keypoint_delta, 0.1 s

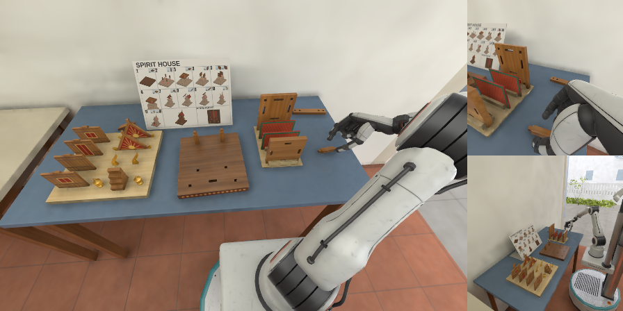R 423 568 530, -54 84 -11, -21 -1 98, 25, tips 21 34 177, 21 99 178, 9 62 106, -14 57 94, -30 56 85. Base. Head -4 51. Camera 615, 0 78 63, 100 0 0

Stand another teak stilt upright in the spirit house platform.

R500514507498499504501500495t500502500i500498500m500500500l500500499 B500500500
